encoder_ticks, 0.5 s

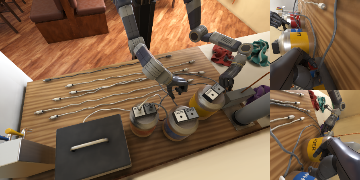R joints -5 58 10 53 35 -96 -109, 649 -70 143, 45 13 -88, -28 96 0, 16, tips 15 25 124, 15 68 126, 6 43 74, -10 40 66, -22 39 60. L joints 23 42 -2 56 55 -77 -131, 665 275 56, 73 -2 -69, 2 100 0, 12, tips 15 -27 124, 15 -66 125, 7 -44 74, -10 -40 66, -21 -39 59. Torso joints 565. Base. Camera 908 -370 736, -50 15 -85, 29 96 0
1988,2714,2166,2647,2446,954,812,16,15,25,124,15,68,126,6,43,74,-10,40,66,-22,39,60,2312,2525,2026,2688,2668,1171,553,12,15,-27,124,15,-66,125,7,-44,74,-10,-40,66,-21,-39,59,565,0,0,2048

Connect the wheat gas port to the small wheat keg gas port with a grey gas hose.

1992,2713,2164,2622,2448,968,790,15,15,25,124,14,68,126,6,43,74,-10,40,66,-21,39,59,2312,2526,2026,2687,2668,1171,553,12,15,-27,124,15,-66,125,6,-44,74,-10,-41,65,-21,-39,59,565,0,0,2048
